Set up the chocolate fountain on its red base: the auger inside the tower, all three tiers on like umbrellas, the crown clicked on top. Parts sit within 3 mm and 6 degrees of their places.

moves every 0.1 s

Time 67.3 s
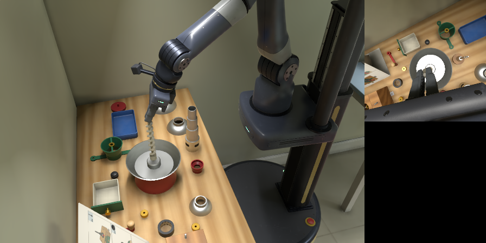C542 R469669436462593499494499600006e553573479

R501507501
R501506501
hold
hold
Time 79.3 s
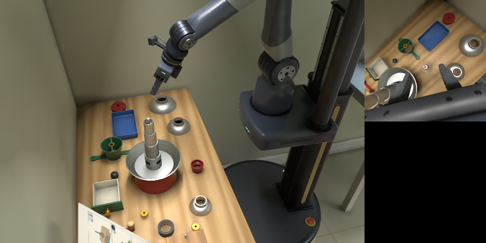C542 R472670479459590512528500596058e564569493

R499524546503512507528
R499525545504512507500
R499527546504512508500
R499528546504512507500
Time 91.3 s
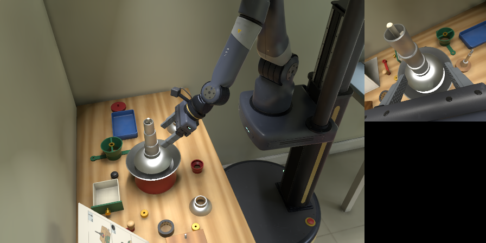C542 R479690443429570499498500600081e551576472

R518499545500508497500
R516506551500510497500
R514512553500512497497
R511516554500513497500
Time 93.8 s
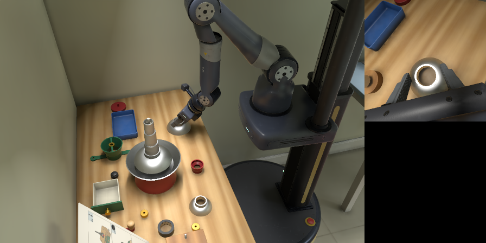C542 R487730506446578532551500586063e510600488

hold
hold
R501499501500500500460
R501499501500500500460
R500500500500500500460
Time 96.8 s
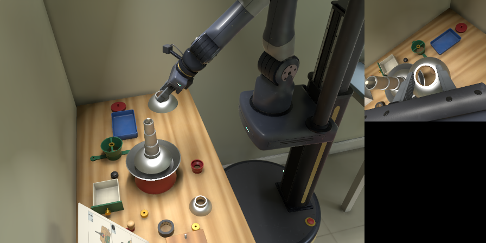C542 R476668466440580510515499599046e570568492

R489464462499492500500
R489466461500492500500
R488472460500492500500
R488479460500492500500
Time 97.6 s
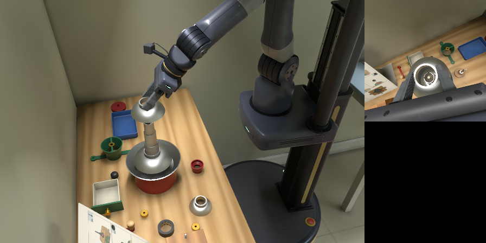C542 R468654436441580497495500600046e564570485

R500510499
hold
hold
hold
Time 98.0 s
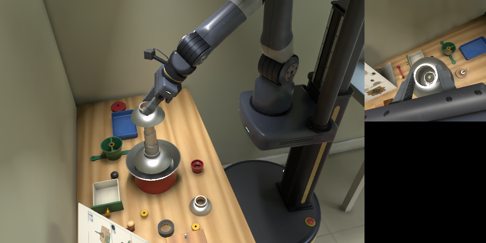C542 R468657436440580497495499600046e562570484

R500508502499500500500
R500518502
R499529501
R500536500
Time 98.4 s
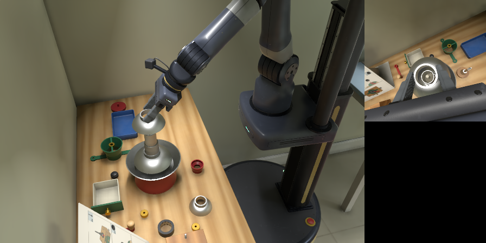C542 R468667436440580497495500600046e559571482

R500535500
R501528501
R501521501
R501517501
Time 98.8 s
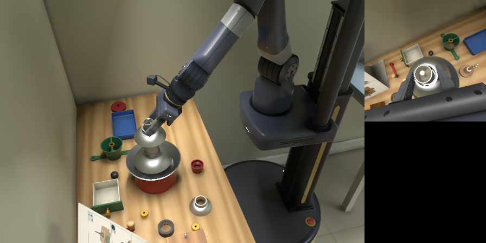C542 R468678436440580497495500600046e553574477

R501518501
R501522501
R500520501
R500516501
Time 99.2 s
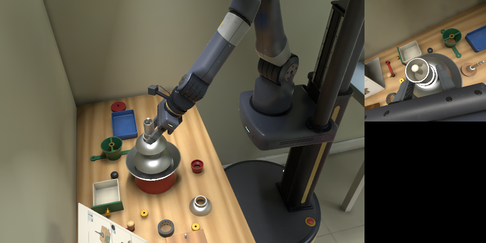C542 R467688436439579497495500600046e548576473

R500512501
R501508501
R501504501
R501501501500500499500
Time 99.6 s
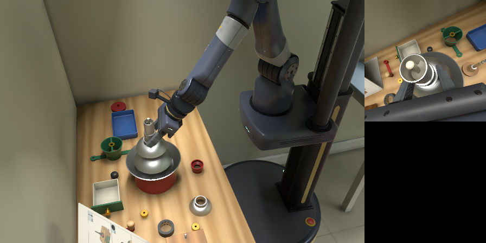C542 R467690436439579497495500600046e546578472

hold
hold
R500499501500500500500
hold
hold
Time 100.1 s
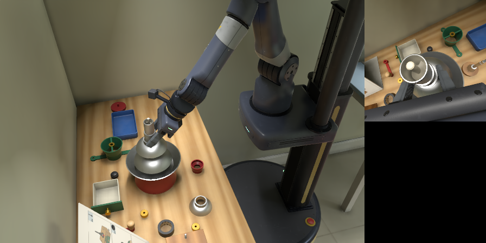C542 R467690436439579497495500600046e546578472

hold
R501500501500500500513
hold
hold
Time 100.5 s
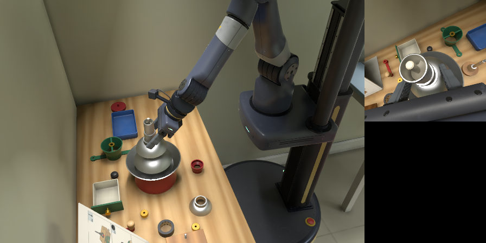C542 R467690436439580497495500600059e546578472

R500499501
R500498501500500500514
R504494501
R509487501
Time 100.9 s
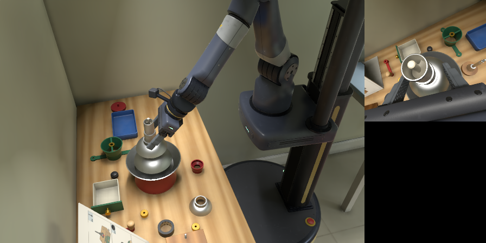C542 R468689436439580497495500600073e547577472

R513481502
R515478501
R519484496500498499500
R523495489500495498500
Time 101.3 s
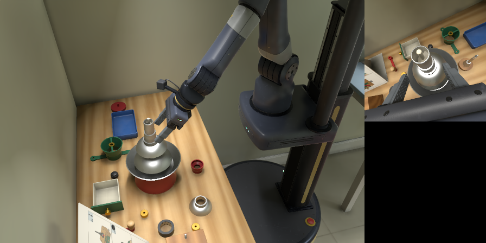C542 R475682436440580497494500600073e555573477

R529508482500492496500
R535519475501490493497
R537527472501489491500
R536531472502488490500
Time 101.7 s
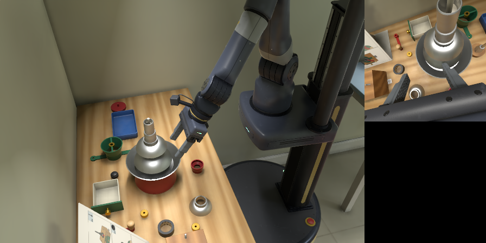C542 R489689425449585490480499598070e556574473

R533534473503489489500
R531536473503489489500
R529538475503490489500
R526540478503491490500
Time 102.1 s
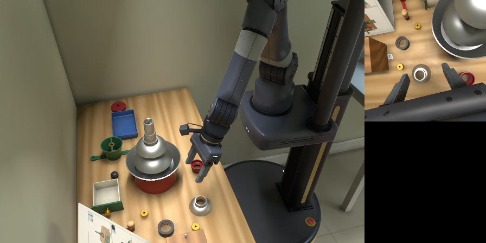C542 R505707413467594488463499593070e552580461

R521542480503492492500
R515540484502494494500
R507531490
R501521496500499499500
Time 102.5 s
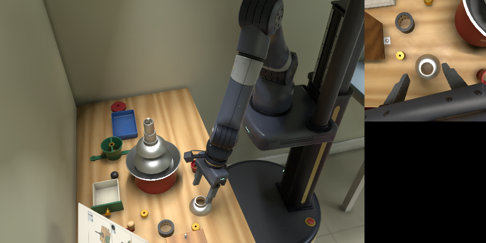C542 R510723406475596489456499590070e546590448

R500511500
R500503501
hold
hold
R499506501500500500486
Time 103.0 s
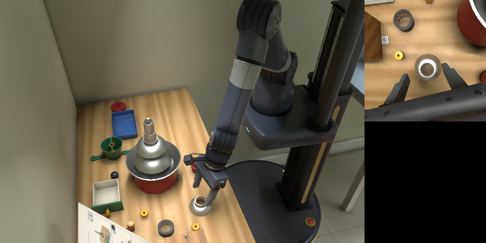C542 R510725406475596489456499590070e545592446

R499512501
R498515501
R498515500
R498513500
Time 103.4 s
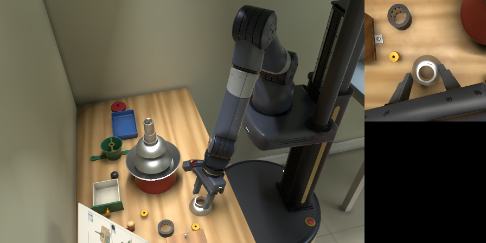C542 R509731406475596489456499590056e542596442

R499509500
R500505501
hold
hold
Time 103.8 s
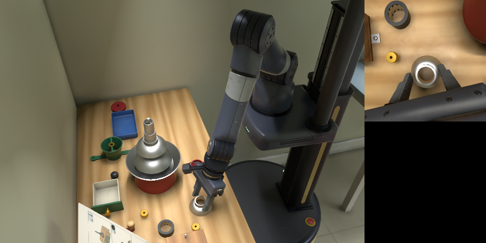C542 R508734406475596489456499590056e540598441

R500499501500500499460
R500499500500500499460
R500499500500500500460
R501499501500500501460
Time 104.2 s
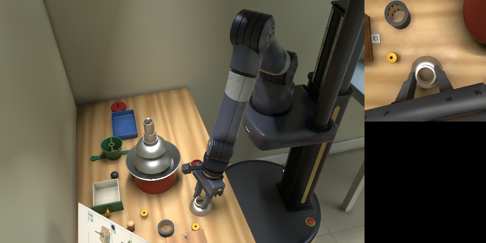C542 R508734406475596489456499590039e540598441

R501499501499500500490
R500499501499500500490
R500500501500500500490
hold
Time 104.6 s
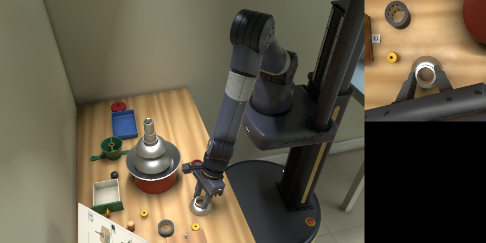C542 R508734406475596488456499590039e540598441

hold
hold
R500499501
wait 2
R500491501
R500480501
R499468502
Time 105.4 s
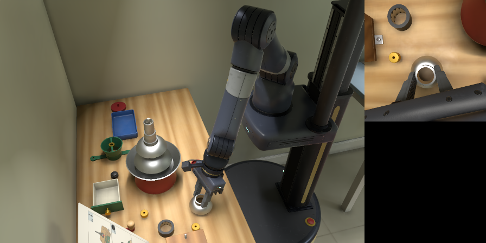C542 R508731406475596488456499590039e542595443

R498459503
R496452505500501500500
R494450507500503500500
R491449508500503500500
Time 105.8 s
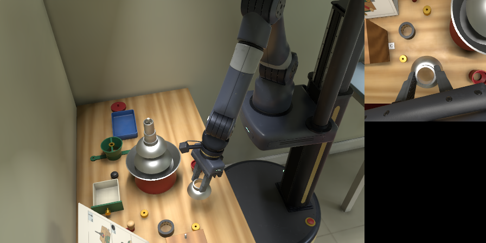C542 R507710408475596488458500591039e549584455

R488449510500504500500
R485451512500505500500
R483453514500505500500
R481454515501505500500
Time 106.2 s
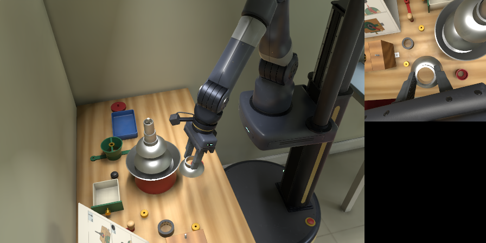C542 R501691411475596489463501593039e555575469

R480456517501506500500
R477457519500508500500
R475459521500508500500
R472462523500508500500
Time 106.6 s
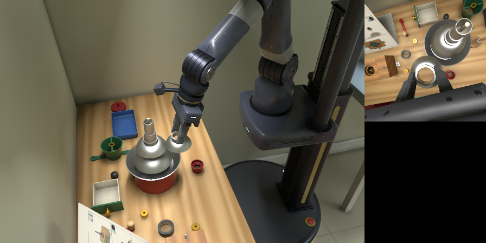C542 R490669419475596492473501596039e559572477

R470464524500509500500
R467468526500510500500
R467475527501510500500
R469487525501508500500
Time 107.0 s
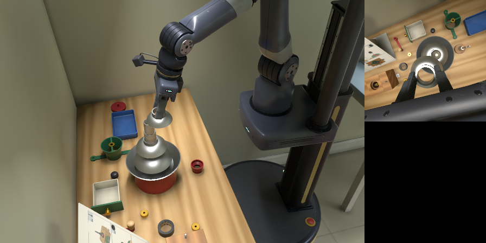C542 R476656430475597496487501599039e556572481

R475499520500506501500
R484507513500504501500
R494512507500502501500
R499509503500501500500
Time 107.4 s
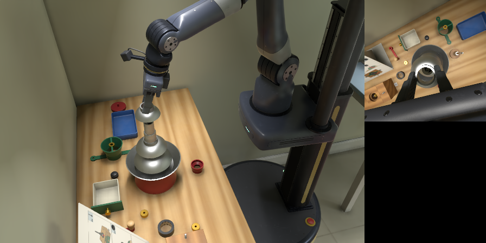C542 R469658436474597498494501600039e552573481

R500502501
hold
hold
R501507501
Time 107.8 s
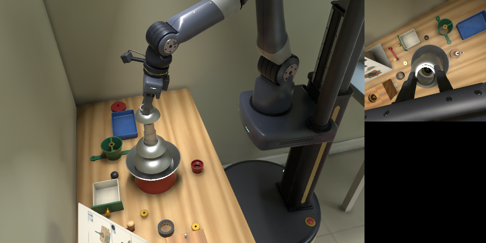C542 R468659436474597498494501600039e552573480

R500515501500500501500
R500519500
R501520500
R501518500
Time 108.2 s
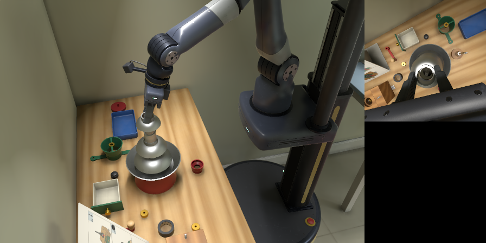C542 R468668435473596498494500600039e550574479

R501515501
R500516501
R500518501
R500516501
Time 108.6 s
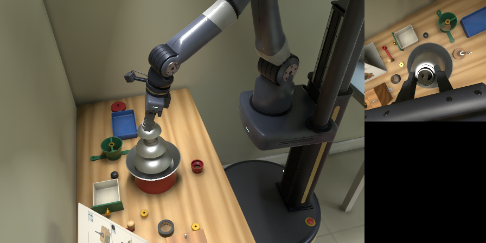C542 R468675435473596498494500600039e547576477

R501513501
R501510501
R500507501
hold
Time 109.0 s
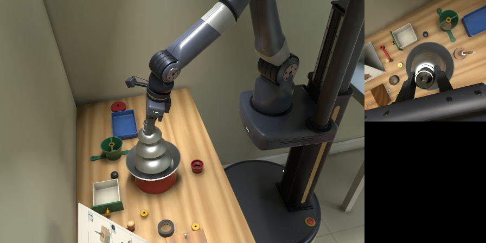C542 R468679436473596498494500600039e545577476

hold
R500501501500500500513
hold
hold
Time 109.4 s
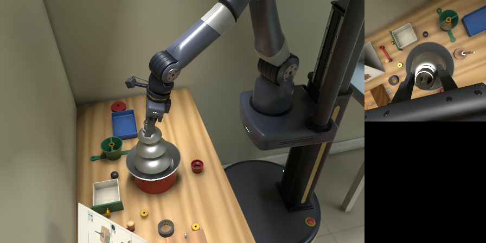C542 R468679436473596498494500600049e545577476

R501498501500500500517
R502490501
R504481501
R506479501
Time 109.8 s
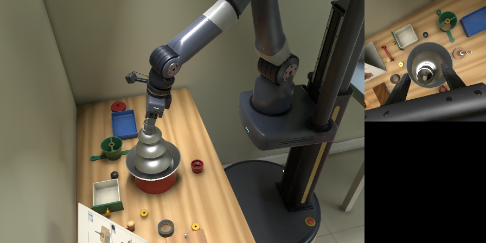C542 R469674436473596498494500600066e547576477

R510483502
R518496504
R527511507
R533524508500501500500
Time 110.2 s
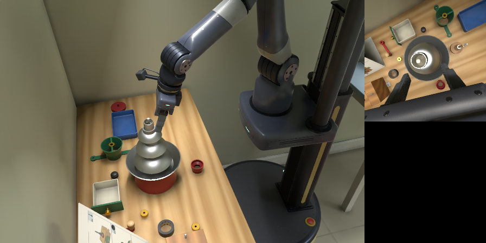C542 R476674437473596499494500600066e553573480

R537534509500503500512
R537539509500504500500
R535540509500505500500
R532541509500505500500
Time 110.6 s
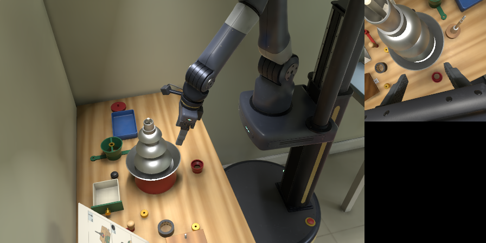C542 R494692442472596501501499600078e555573479

R531543508500505500500
R529545508500505500500
R525545507500504500500
R521546507500503500500
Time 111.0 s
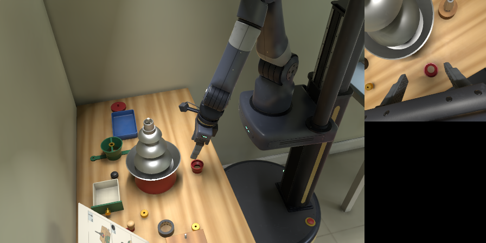C542 R505712445471596504508498600078e549577470

R515543506500503500500
R507533503499502499500
R502522502
R500511502
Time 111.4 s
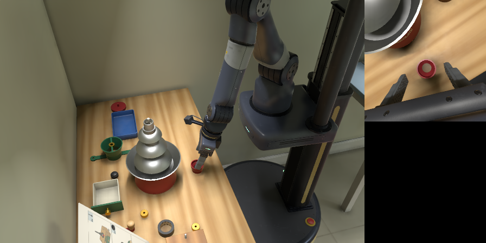C542 R508725447471596505510498599078e539586460

hold
hold
R499506501500500500485
R497513501
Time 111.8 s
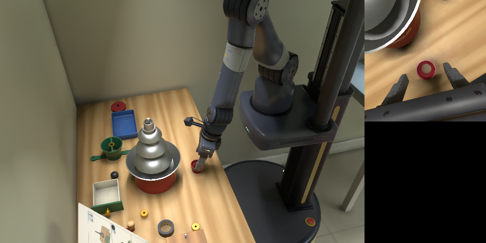C542 R507728447471596505510498599071e538587458

R496516501
R497516501
R498514501
R499511501
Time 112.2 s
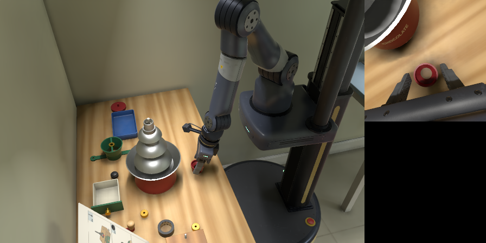C542 R506734447471596504510499599063e532593455

R499505501
R500501501
hold
R500499501501500500460
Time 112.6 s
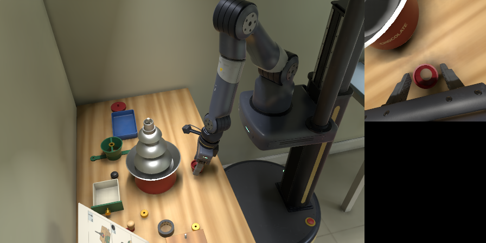C542 R506735447471596505510498599063e531595454

R500499501501500500460
R501500500500500500460
R501500500499500500460
R500500501499500500490
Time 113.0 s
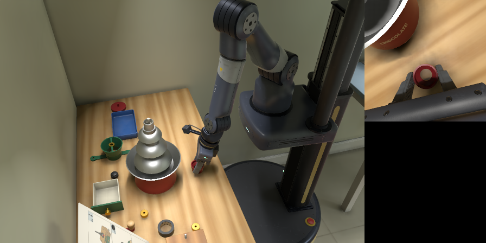C542 R506735447471595505510498599047e531595454

R500500501500500500490
R500500501500500500490
hold
hold
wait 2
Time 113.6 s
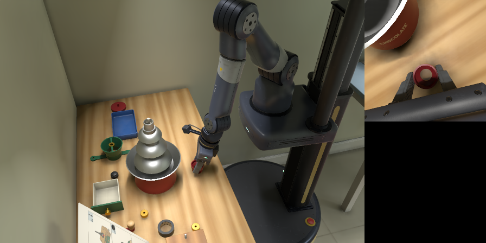C542 R506735447471595505510498599047e531595454

R500492501
R500482501
R499470501
R498461500500499501500
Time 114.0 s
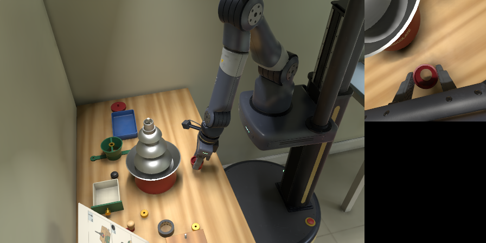C542 R506730447471596505511498599047e536588458

R497455500501498500500
R496452499501497500500
R493451498500497500500
R490451498500496500500
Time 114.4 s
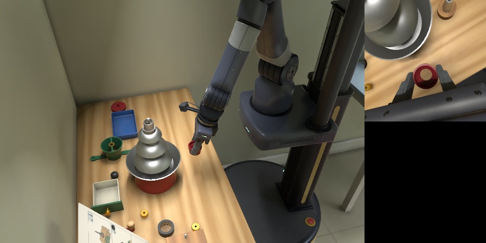C542 R504707446471596504507498600047e550576472

R487452498500496499500
R486454497500496499500
R483454496500496500500
R481455495500497500500
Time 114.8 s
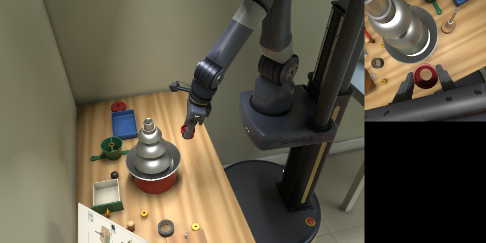C542 R499689444473596502501499600047e561571482

R478456495500497500500
R475457495500497500500
R472459494500497501500
R470462493
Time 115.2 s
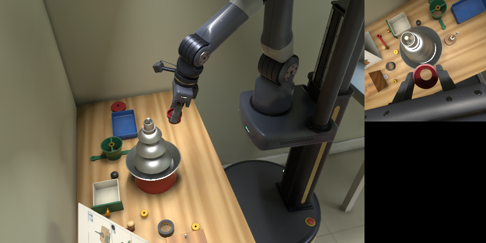C542 R487668440473596499495499600047e563570485

R467467492500499500500
R465473492500499500500
R469486494
R476498495
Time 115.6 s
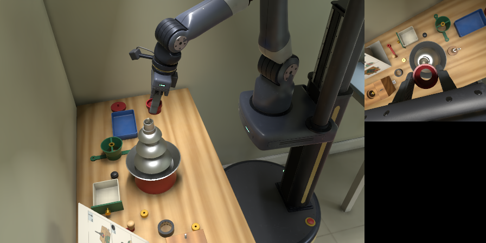C542 R473657436474596499494499600047e556572482

R486508497
R494512499500501500500
R498508500
R500502501
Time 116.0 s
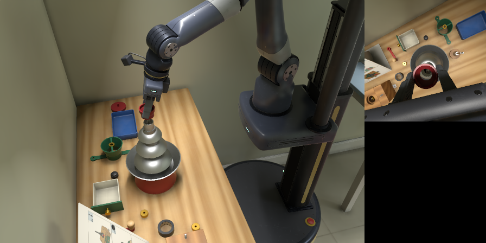C542 R468661435474596499495499600047e551574480

hold
hold
R501507501
R500515501499500501500
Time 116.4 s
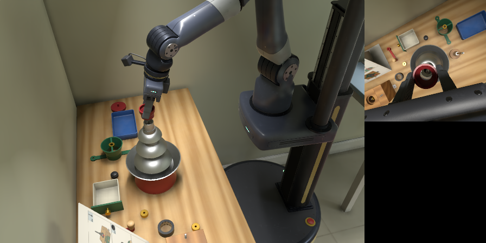C542 R469662435474596499495499600047e551574479

R500517500
R501514501
R501511501
R500509501
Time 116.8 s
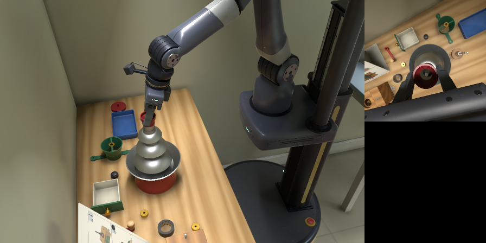C542 R469668435473596499495500600047e549575478

R500508501
R501508501
R501509501
hold
